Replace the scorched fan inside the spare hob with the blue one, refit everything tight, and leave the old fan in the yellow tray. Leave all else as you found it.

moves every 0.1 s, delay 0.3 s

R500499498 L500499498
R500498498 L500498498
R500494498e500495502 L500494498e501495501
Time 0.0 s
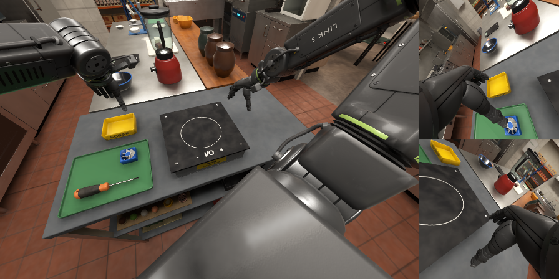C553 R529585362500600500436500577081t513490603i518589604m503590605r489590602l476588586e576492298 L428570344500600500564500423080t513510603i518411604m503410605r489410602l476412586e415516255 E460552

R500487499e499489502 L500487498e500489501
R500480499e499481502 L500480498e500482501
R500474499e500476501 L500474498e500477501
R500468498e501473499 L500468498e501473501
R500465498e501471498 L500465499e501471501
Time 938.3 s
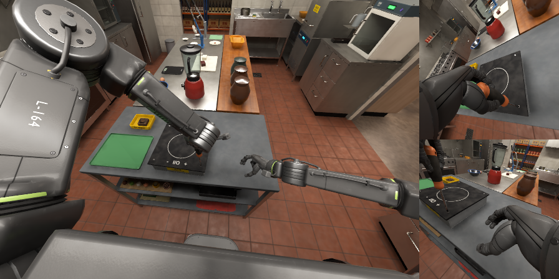C552 R539638319448585495491500600044t513511605i520568605m506568605r492534555l482533550e621571259 L489617334500600500535500406025t514481604i520444605m505442606r491464547l482465543e442521312 E506551

L497503499501563499500e437535480
L497503499501561499500e452524481
L497503500501554499500e472512487
L498503500501546498500
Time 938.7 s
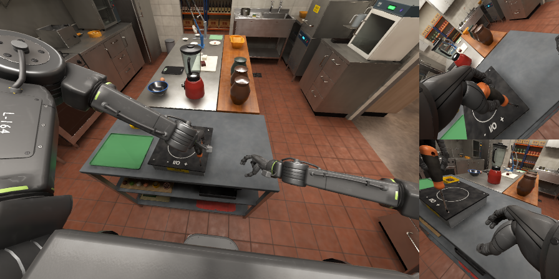C552 R539638319448585495491500600044t513511605i520568605m506568605r492534555l482533550e621571259 L490617333500600498467498406025t514481604i520444605m505442606r491464547l482465543e419531310 E506551

L499503500501540498500e510479500
L500502501501536498500e515481503
L500502503501533499500
L500502503501532499500t500481495
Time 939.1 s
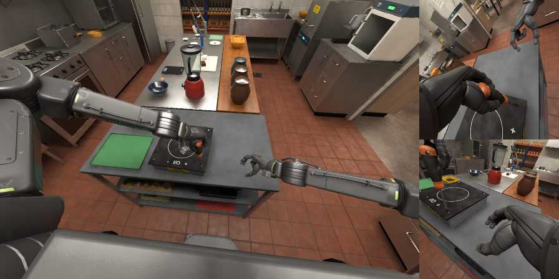C552 R539638319448585495491500600044t513511605i520568605m506568605r492534555l482533550e621571259 L490617333499600499418498442025t514481604i520444605m505443605r491464547l482465543e408535305 E506552

L499502501500533499500
L497503499499539499500
L497502498499548499500
L499502498499552498500
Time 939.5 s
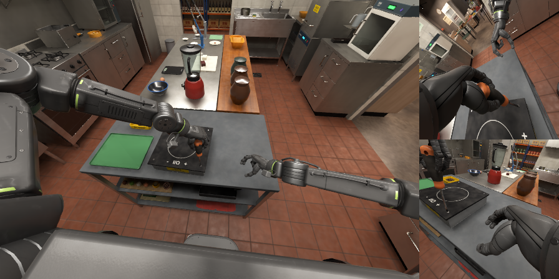C552 R539638319448585495491500600044t513511605i520568605m506568605r492534555l482533550e621570259 L489617333499600500403499477025t514481604i520444605m505443605r491464547l482465543e409533305 E506552

L500502498499551498500e521529514
L500502498499540498500
L500502498499525499500
hold
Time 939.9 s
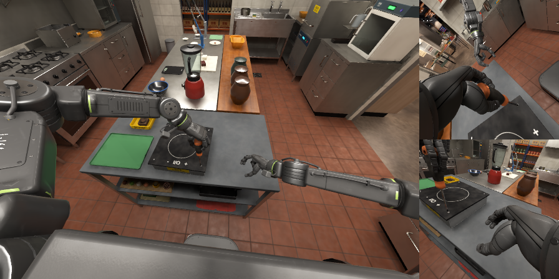C552 R539638319448585495491500600044t513511605i520568605m506568605r492534555l482533550e622570259 L490617334498600500403498524025t513481604i520444605m505442606r491464547l482465543e408547307 E506552

hold
hold
hold
L499502499
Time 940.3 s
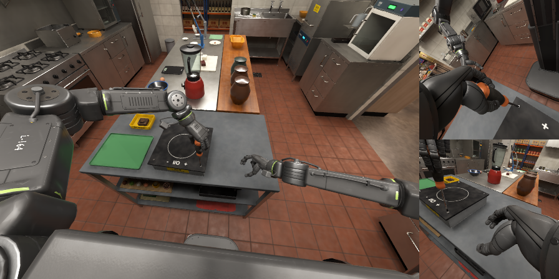C552 R539638318448585495491500600044t513511605i520568605m506568605r492534555l482533550e621570259 L489617333500600500417500555025t513481604i520444605m505442606r491464547l482465543e413551310 E506551

L499498499500499500500
L499495499500495500500
L499493498500486500500
L499493498500474500500e483489490
L499494498501457500500e480479487
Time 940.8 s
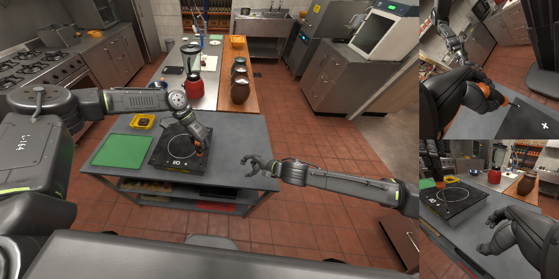C552 R539638318448585495491500600044t513511605i520568605m506568605r492534555l482533550e621570259 L489617333500600500417500556025t513481604i520444605m505442606r491464547l482465543e413551310 E506552

L499496498501444500500e481466485
L500496498501443499500e491457488
L500496497500449498500
L501496496499457498500e508460496
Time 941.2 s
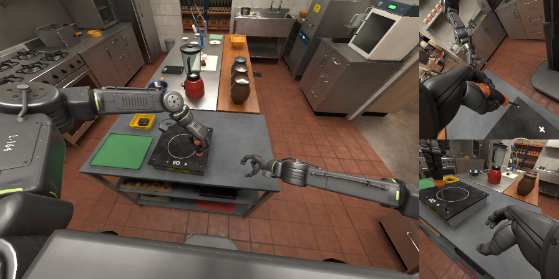C552 R539637318448585495491500600044t513511605i520568605m506568605r492534555l482533550e621570258 L489615333499600500406499534025t513481604i520444605m505442606r491464547l482465543e409547307 E506552

L501497495499458498500e498489496
L502497496499451499500e486526497
L501496498501442499500
L499494503503432498500
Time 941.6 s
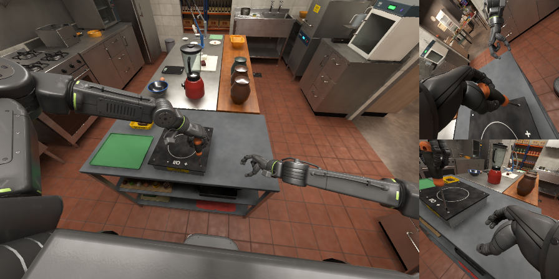C552 R539637318448585495491500600044t513511605i520568605m506568605r492534555l482533550e621570259 L489615333498600500403498476025t513481604i520444605m505442606r491464547l482465543e408533304 E506552

L499493504504427498500t502481495m499511496e524521518
L501493502503425498500e547498526
L502494501503425499500e567474529
L502495499502426501500e585452524
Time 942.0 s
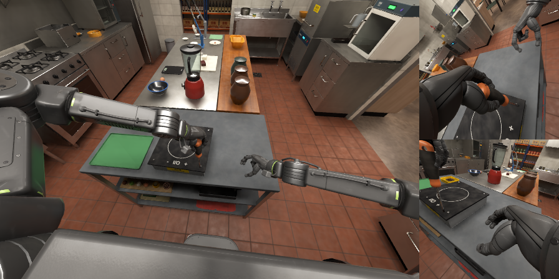C552 R539638318448585495491500600044t513511605i520568605m506568605r492534555l482533550e621570259 L489615331498600497432497427025t513481604i520444605m505442606r491464547l482465543e405542304 E506551

L500495499502425502500e595441514
L498494500502425503500e596442502
L498494500502426503500e586454494
L498494499502436502500e568469491
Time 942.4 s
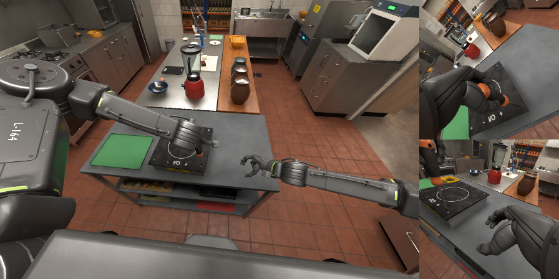C552 R539638318448585495491500600044t513511605i520568605m506568605r492534555l482533550e621571259 L490614332502600498507498400025t513481604i520444605m504443606r491464547l482465543e422538312 E506551

L499494498501449501500e548482492
L499495498500467500500e529490494
L499497499500482500500e515496497
hold
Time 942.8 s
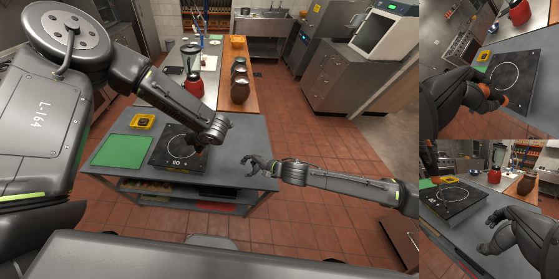C552 R539638318448585495491500600044t513511605i520568605m506568605r492534555l482533550e621570259 L489612332500600500576500435025t513481604i520444605m504443606r491464547l482465543e448521312 E506552

hold
hold
hold
L499503499
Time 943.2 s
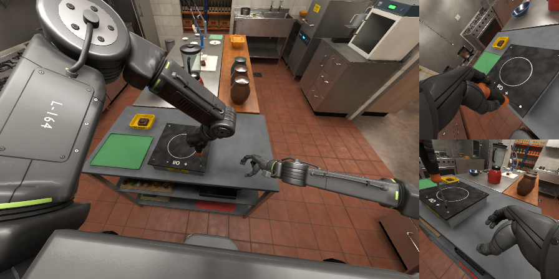C552 R539638318448585495491500600044t513511605i520568605m506568605r492534555l482533550e621570259 L490611332500600500591500459025t513481604i520444605m504443606r491464547l482465543e455519310 E506552

L499508499e508502500
L498511499e511502499
L498511499500501501500t500481495m501510496e512501499
L499507499e509501499
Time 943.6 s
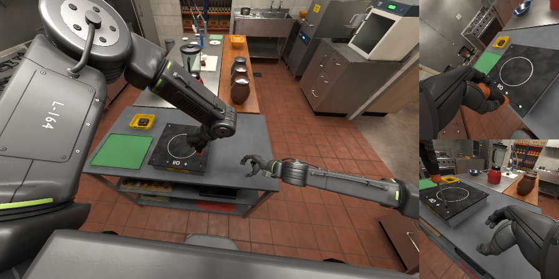C552 R539638318448585495491500600044t513511605i520568605m506568605r492534555l482533550e621570259 L490612332500600500591500459025t513481604i520444605m504443606r491464547l482465543e456519310 E506552

Le505501500
hold
hold
L497502499500499499500
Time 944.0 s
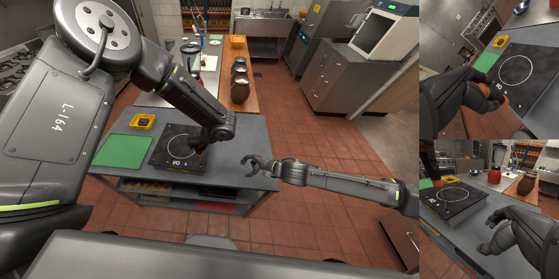C552 R539638318448585495491500600044t513511605i520568605m506568605r492534555l482533550e621570259 L490615332499600500591501459025t513481604i520444605m505442606r491464547l482465543e459519310 E506551

L497503499
L497505499
L498505499500500499500
hold
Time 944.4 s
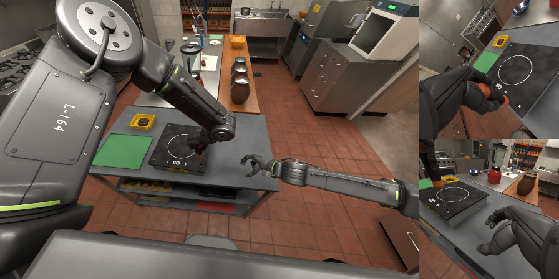C552 R539638318448585495491500600044t513511605i520568605m506568605r492534555l482533550e621570259 L489616332500600500591500459025t512481604i520444605m506442606r491464547l482465543e459519310 E506551

L499502498
hold
Lt502480495
hold
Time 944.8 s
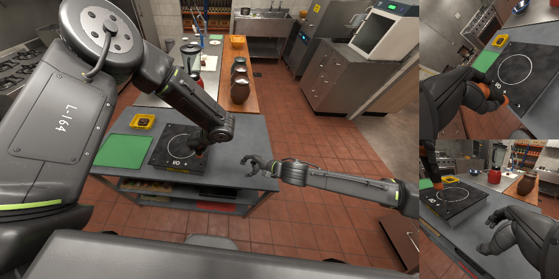C552 R539638318448585495491500600044t513511605i520568605m506568605r492534555l482533550e621570259 L489617332500600500591500459025t512481604i520444605m506442606r491464547l482465543e459520311 E506551

hold
L498501500500504500500
L498501501500510500500
L498501501500521500500
L499502501500532500500
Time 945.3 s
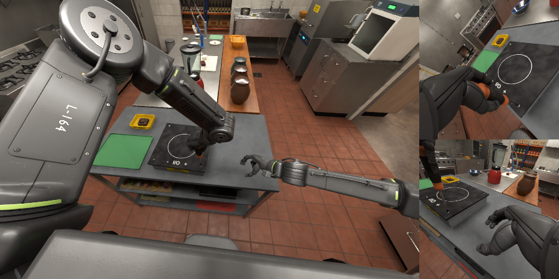C552 R539638318448585495491500600044t513511605i520568605m506568605r492534555l482533550e621570259 L489617332500600500591500459025t512481604i520444605m506443606r491464547l482465543e459521311 E506552

L499502500499544500500e475499502
L499502499499554500500e455510507
L499501499500559500500e444512506
L498501499500561499500e439514503
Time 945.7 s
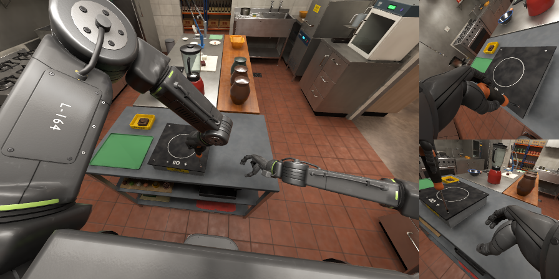C552 R539638318448585495491500600044t513511605i520568605m506568605r492534555l482533550e621570259 L489617333500600500579500439025t512481604i520444605m506442606r491464547l482465543e457519310 E506551

L499501498500562499500e432520499
L499501497500563499500t503480494e424530495
L500501498501563499500e420536489
L498501499501563499500e424537483
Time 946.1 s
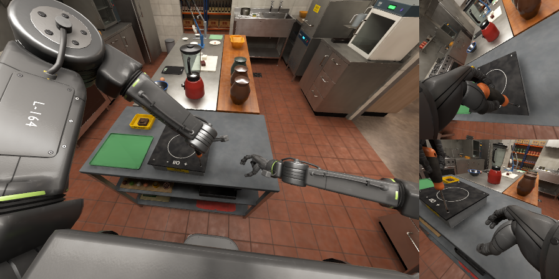C552 R539638318448585495491500600044t513511605i520568605m506568605r492534555l482533550e621570259 L489618333500600499527499404025t513481604i520444605m506443605r491464547l482465543e443521312 E506552

L497501499501563499500e436533480
L497501499501561499500e454522482
L498500499501554498500e473509487
L499500500501546498500e493494494
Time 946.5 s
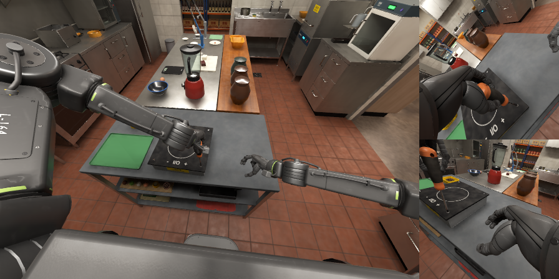C552 R539638318448585495491500600044t513511605i520568605m506568605r492534555l482533550e621570259 L490618333499600498459497409025t514481604i520444605m505443605r491464547l482465543e420530310 E506552

L500501500500539498500t500480495m499509497
L500500501501535499500e518476503
L500500502501532499500
L500500503501530499500
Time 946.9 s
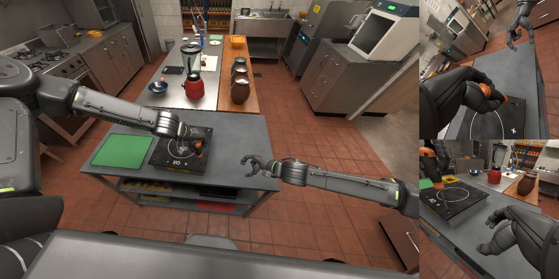C552 R539638319448585495491500600044t513511605i520568605m506568605r492534555l482533550e621570259 L489618332498600499415498447025t515481604i520444605m505443605r491464547l482465543e409534305 E506552

L500500501500530499500
L498501499500534499500
L498501498500543499500
L499500498499550498500
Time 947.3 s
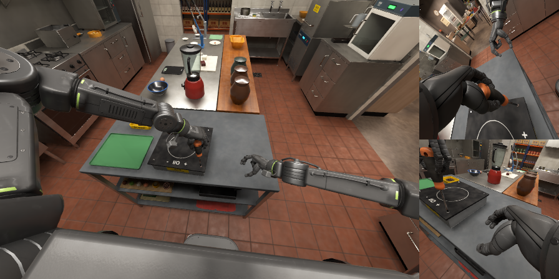C552 R539638318448585495491500600044t513511605i520568605m506568605r492534555l482533550e621570259 L489618333498600500402498479025t514481605i520444605m504443605r491464547l482465543e410532305 E506552

L500500498499552498500e518530513
L501500498499545498500
L501500498499531499500t500480494
hold
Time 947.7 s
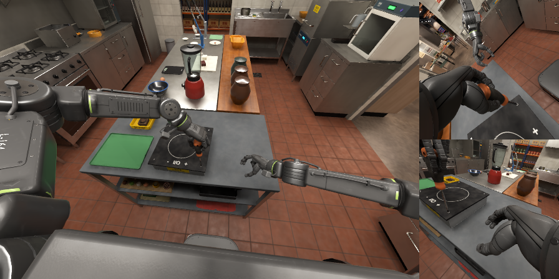C552 R539638318448585495491500600044t513511605i520568605m506568605r492534555l482533550e621570259 L489618333498600501403498525025t514481605i520444605m504443605r491464547l482465543e408545307 E506551

hold
hold
hold
hold
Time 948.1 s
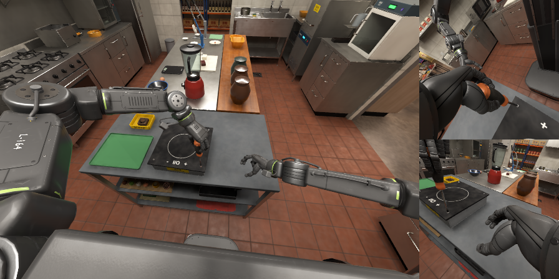C552 R539637318448585495491500600044t513511605i520568605m506568605r492534555l482533550e621570258 L489617333499600500417499555025t513481604i520444605m504443605r491464547l482465543e413549309 E506551

L500496499500498500500
L500493499500495500500
L500492499500486500500
L499494498500474500500
L499497498501457500500e478482486
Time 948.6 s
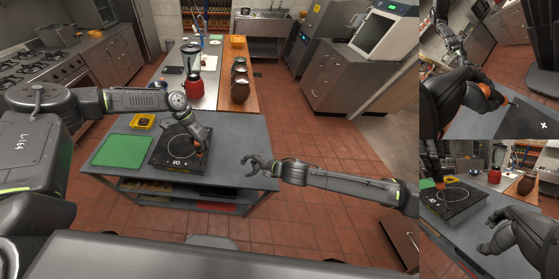C552 R539637318448585495491500600044t513511605i520568605m506568605r492534555l482533550e621570259 L489617333499600500417499556025t513481604i520444605m504443605r491464547l482465543e413550310 E506552

L499499498501444500500
L500498498501444499500e494458490
L501497498500451498500
L501497497500459498500e515455498
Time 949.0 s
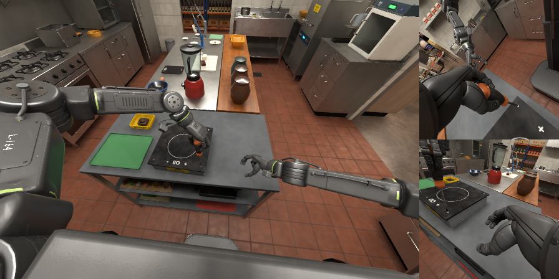C552 R539637318448585495490500600044t513511605i520568605m506568605r492534555l482533550e621570258 L489616333498600500406498534025t513481604i520444605m504443605r491464547l482465543e409547307 E506552

L501498495499462498500t500480495e506480498
L501499495499454499500e489516497
L500499497500442499500e488538501
L499497502502431499500
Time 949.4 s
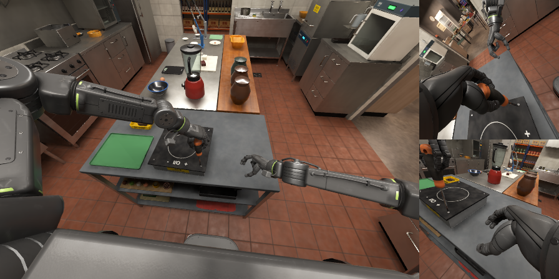C552 R539638318448585495491500600044t513511605i520568605m506568605r492534555l482533550e621570259 L489616333498600500403498477025t513481604i520444605m504443605r491464547l482465543e409533305 E506552

L499495504504426498500e519529516
L501496503504424498500e540511524
L502497501503425499500e561488527
L502498500502425500500e580465525
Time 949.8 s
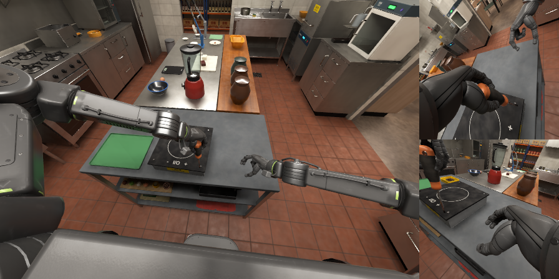C552 R539638318448585495491500600044t513511605i520568605m506568605r492534555l482533550e621570259 L489617331497600497430495429025t512481605i520444605m504443605r491464547l482465543e406540305 E506552

L501498499502425501500e593450517
L499497499502425502500e593450507
L498497499502426503500e586458498
L498496498501435502500e568472494
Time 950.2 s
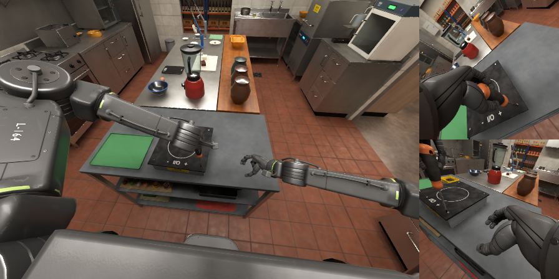C552 R539637318448585495491500600044t513511605i520568605m506568605r492534555l482533550e621570259 L490616332501600497505497400025t512481605i520444605m504442605r491464547l482465543e422539312 E506552

L499497498501447502500e549484494
L499497498500465501500
hold
hold
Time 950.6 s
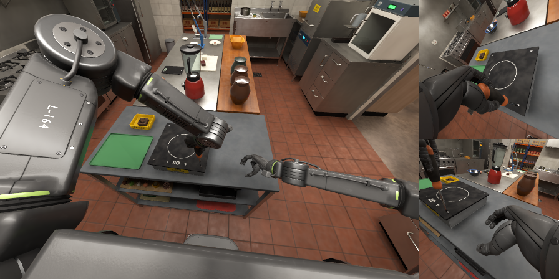C552 R539638318448585495491500600044t513511605i520568605m506568605r492534555l482533550e621570259 L489616332501600499575499434025t512481605i520444605m504442605r491464547l482465543e448525313 E506552

L499499499
hold
hold
L501500500e508497498
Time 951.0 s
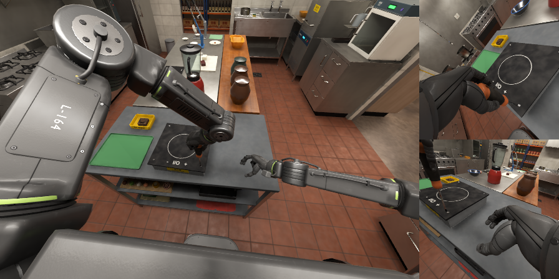C552 R539638318448585495491500600044t513511605i520568605m506568605r492534555l482533550e621570259 L489616332501600500591499459025t512481605i520444605m504442605r491464547l482465543e454523312 E506551

L502500501501500501500t502480494e512496497
L502501501e513495496
L501501501e511496497
L500503500e508498498
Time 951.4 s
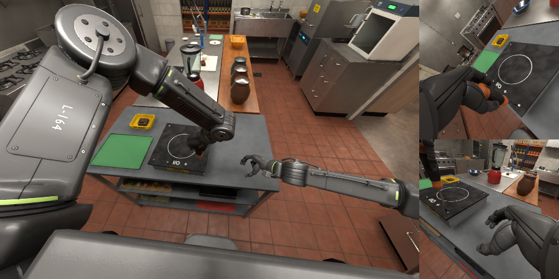C552 R539638318448585495491500600044t513511605i520568605m506568605r492534555l482533550e621570259 L490616332500600500591499459025t512481605i520444605m504442605r491464547l482465543e455523312 E506552

L499504499500501499500
L498504499500504499500
L498503499500510500500
L498502499500521500500
